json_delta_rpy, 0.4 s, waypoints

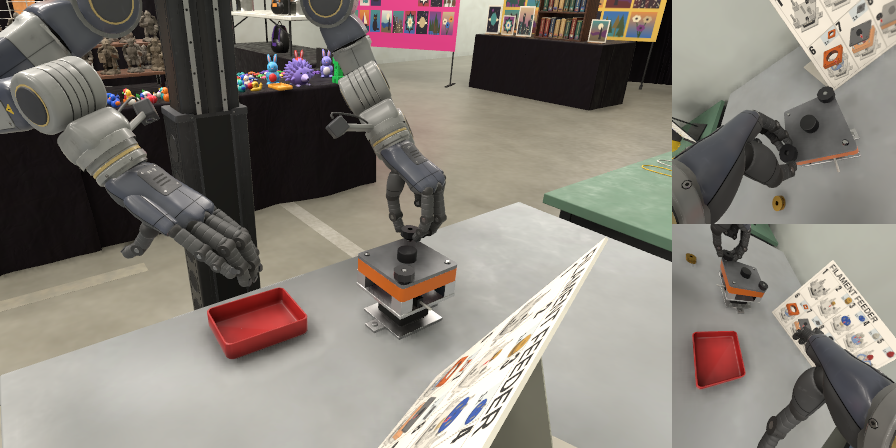R 439 -220 168, 0 0 -100, 73 68 0, 96, tips 15 -36 106, 21 130 107, 4 131 108, -13 131 105, -30 124 85. L 440 136 127, 0 0 -100, -96 -28 0, 22, tips 15 -26 124, 24 -63 126, 6 -63 125, -10 -40 64, -21 -39 58. Base. Camera 955 -346 472, -75 49 -44, 55 84 0

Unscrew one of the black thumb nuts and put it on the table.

{"right": {"position": {"x": 0.4, "y": -0.8, "z": -0.5}, "thumb": {"thumb_x": 0.0, "thumb_y": -0.2, "thumb_z": -0.2}, "index": {"index_x": -0.1, "index_y": 0.4, "index_z": 0.1}, "middle": {"middle_x": 0.1, "middle_y": -0.3, "middle_z": 0.3}, "ring": {"ring_x": 0.1, "ring_y": 0.3, "ring_z": 0.0}, "little": {"little_x": -0.4, "little_y": 1.1, "little_z": -1.5}}, "left": {"position": {"x": -0.1, "y": -0.5, "z": 5.7}, "rotation": {"roll": 0.0, "pitch": 0.0, "yaw": 21.2}, "grip": 0.07, "thumb": {"thumb_x": 2.0, "thumb_y": -23.0, "thumb_z": -7.0}, "index": {"index_x": -2.0, "index_y": 15.0, "index_z": -5.0}, "middle": {"middle_x": 0.0, "middle_y": 12.0, "middle_z": -5.0}, "ring": {"ring_x": 0.1, "ring_y": 0.1, "ring_z": -4.4}, "little": {"little_x": 0.2, "little_y": 0.0, "little_z": -3.4}}, "base": {"forward": 0.0, "left": -0.1, "turn_left": 0.0}}
